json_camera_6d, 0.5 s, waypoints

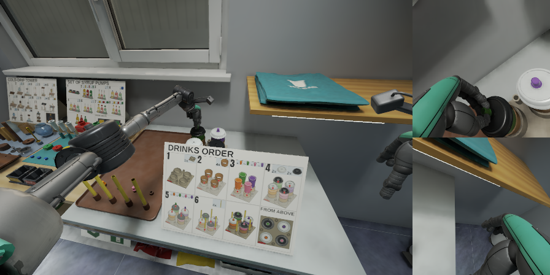R 384 79 317, 2 80 59, 68 -45 58, 96, tips 15 -12 123, 21 106 124, 4 106 125, -13 107 122, -28 104 102. L -49 -62 760, 2 82 57, -18 57 -80, 4, tips 15 -37 124, 24 -57 126, 6 -54 125, -10 -43 56, -22 -42 51. Base. Camera 554, -2 -81 -59
{"right": {"position": [0.384, 0.079, 0.317], "rotation": [-0.736, -0.387, 0.555, 0.677, -0.450, 0.583], "gripper": 0.096, "thumb": [0.015, -0.012, 0.123], "index": [0.021, 0.106, 0.124], "middle": [0.004, 0.106, 0.125], "ring": [-0.013, 0.107, 0.122], "little": [-0.028, 0.104, 0.102]}, "left": {"position": [-0.049, -0.062, 0.760], "rotation": [0.983, 0.084, -0.163, -0.181, 0.566, -0.804], "gripper": 0.004, "thumb": [0.015, -0.037, 0.124], "index": [0.024, -0.057, 0.126], "middle": [0.006, -0.054, 0.125], "ring": [-0.010, -0.043, 0.056], "little": [-0.022, -0.042, 0.051]}, "base": [0.000, 0.000, 0.000]}

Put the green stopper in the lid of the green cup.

{"right": {"position": [0.384, 0.079, 0.317], "rotation": [-0.736, -0.387, 0.555, 0.677, -0.450, 0.583], "gripper": 0.096, "thumb": [0.015, -0.012, 0.123], "index": [0.021, 0.106, 0.124], "middle": [0.004, 0.106, 0.125], "ring": [-0.013, 0.107, 0.122], "little": [-0.028, 0.104, 0.102]}, "left": {"position": [-0.050, -0.059, 0.764], "rotation": [0.983, 0.084, -0.163, -0.181, 0.567, -0.803], "gripper": 0.000, "thumb": [0.017, -0.049, 0.120], "index": [0.022, -0.047, 0.122], "middle": [0.006, -0.050, 0.123], "ring": [-0.011, -0.043, 0.056], "little": [-0.022, -0.042, 0.051]}, "base": [0.000, 0.000, 0.000]}
